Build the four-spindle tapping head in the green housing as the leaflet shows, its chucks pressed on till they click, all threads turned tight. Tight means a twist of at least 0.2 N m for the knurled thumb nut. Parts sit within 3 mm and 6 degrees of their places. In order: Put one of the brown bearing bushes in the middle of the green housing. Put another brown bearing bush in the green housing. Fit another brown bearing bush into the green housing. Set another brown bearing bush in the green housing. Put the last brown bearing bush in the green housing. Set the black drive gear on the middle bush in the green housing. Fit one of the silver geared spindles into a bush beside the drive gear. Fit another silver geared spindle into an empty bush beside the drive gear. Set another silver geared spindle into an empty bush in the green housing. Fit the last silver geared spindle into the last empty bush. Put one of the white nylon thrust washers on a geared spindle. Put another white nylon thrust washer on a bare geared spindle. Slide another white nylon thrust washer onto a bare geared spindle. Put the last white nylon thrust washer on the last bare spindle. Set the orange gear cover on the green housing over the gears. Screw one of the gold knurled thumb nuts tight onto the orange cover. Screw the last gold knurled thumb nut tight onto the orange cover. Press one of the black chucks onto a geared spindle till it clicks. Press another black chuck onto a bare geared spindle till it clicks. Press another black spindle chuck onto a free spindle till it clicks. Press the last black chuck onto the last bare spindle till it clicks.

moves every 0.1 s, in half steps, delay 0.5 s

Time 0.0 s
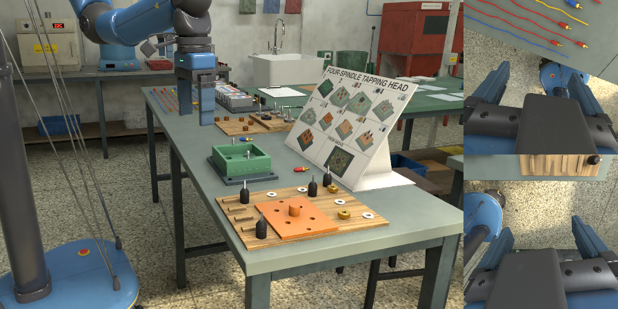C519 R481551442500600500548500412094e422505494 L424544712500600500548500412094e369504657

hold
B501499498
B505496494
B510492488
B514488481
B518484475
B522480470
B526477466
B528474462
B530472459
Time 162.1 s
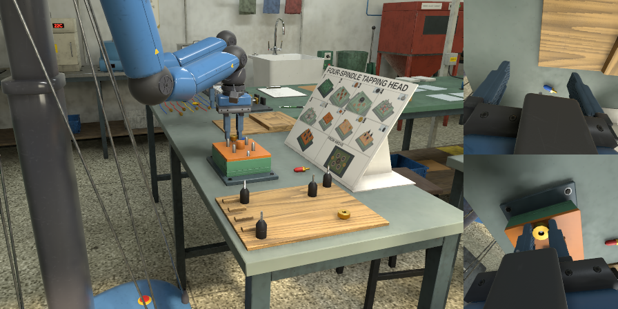C519 R501588527500600499600500501026e455536462 L495580603500600500598500521094e431537558

R500502500500602500500
R500502500500602500500
R500502500500602500500
R500502500500602500500
R500502500500602500500
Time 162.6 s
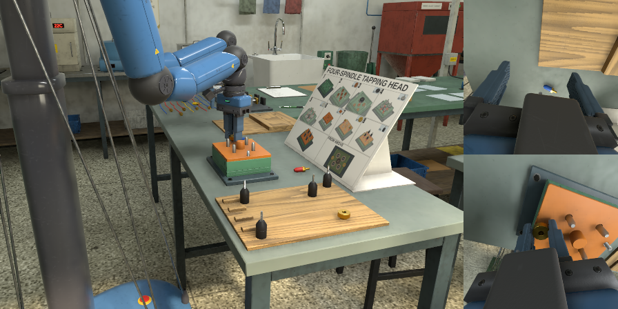C519 R501588527499600500558500419026e456536462 L495580603500600500598500521094e431537558

R500502500500602500500
R500502500500602500500
R500502500500604500500
R500502500500604500500
R500502500500602500500
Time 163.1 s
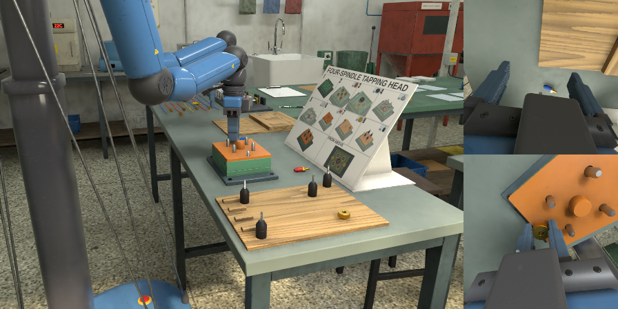C519 R501588527499600500468500405026e455536462 L495580603500600500598500521094e431537558

R500502500500602500500
R500502500500602500500
R500502500500596500500
R500502500500560500500
R500500500500522500500
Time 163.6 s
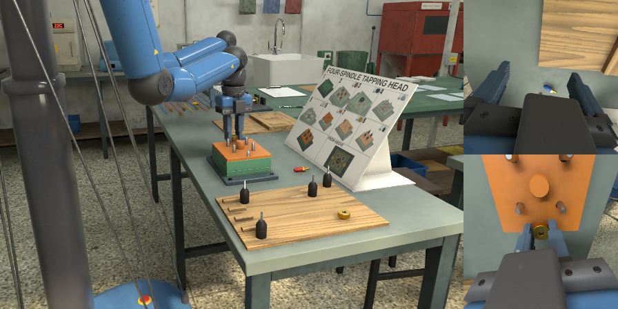C519 R501588527500600501404500472026e455536461 L495580603500600500598500521094e431537558

hold
hold
R500502500500500500510
R500502500500500500509
hold
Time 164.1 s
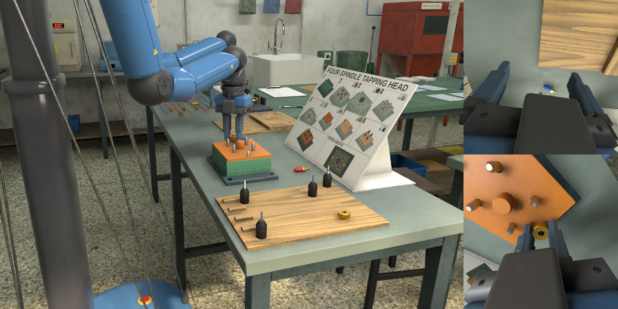C519 R501588527500600501406500535026e455536461 L495580603500600500598500521094e431537558

hold
R500498500500476500500
R500498500500432500500
R500500500500402500500
R501500502500394500500
R501498502500392500500
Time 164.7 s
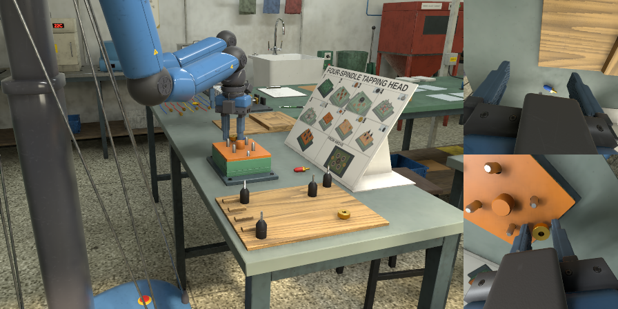C519 R501588527500600500407500536035e455536461 L495580603500600500598500521094e431537558

R500498500500392500500
R499500498500392500500
R499500498499390498500
R498500501499390498500
R498500501500392500500
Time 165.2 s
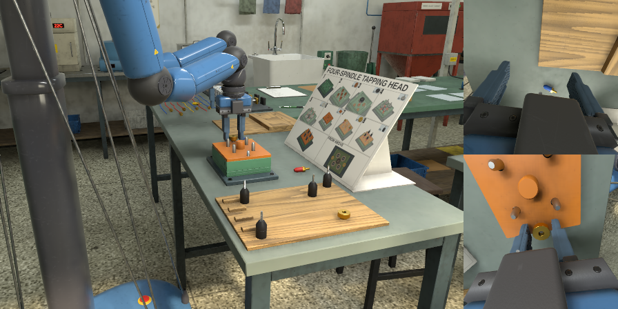C519 R501588527500600500411500454035e455536461 L495580603500600500598500521094e431537558

R500500500500392500500
R502500499500392500500
R500500500500392500500
R500498500500392500500
R500498500500392500500
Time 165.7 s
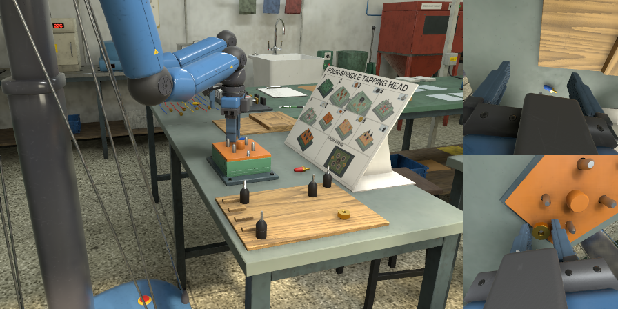C519 R501588527500600500494500400035e455536461 L495580603500600500598500521094e431537558

R500500500500392500500
R500500500499390498500
R500500500499390498500
R500500500500392500500
R499500498500392500500
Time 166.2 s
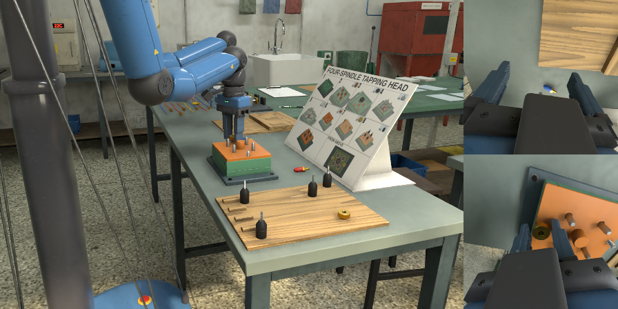C519 R501588527500600501582500443035e455536461 L495580603500600500598500521094e431537558

R499498498500392500500
R500498500500392500500
R500500500500392500500
R500500500499392498500
R500500500499390498500
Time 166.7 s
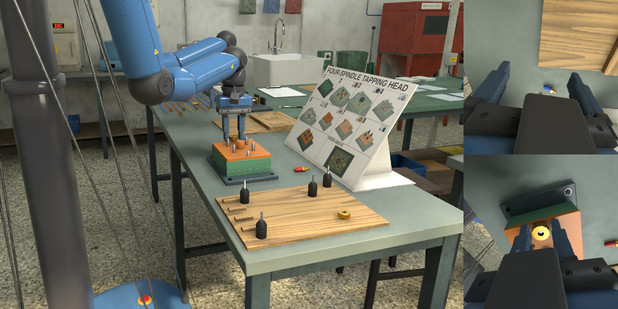C519 R501588527500600500591500541035e455536461 L495580603500600500598500521094e431537558

R500500500500390500500
R500500500500392500500
R500500500500392500500
R500500500500416500500
R500498500500460500500
